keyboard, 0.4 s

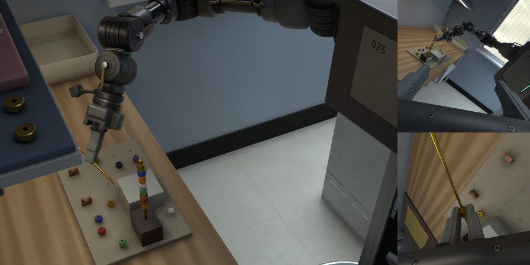R -246 849 937, -29 79 -54, 12 59 80, 11. L 323 637 538, -63 12 77, 70 -34 63, 110. Camera 972, 0 64 77, 100 0 0

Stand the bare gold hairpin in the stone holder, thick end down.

R> d19 r12 s4 i1 q10 j13 x11
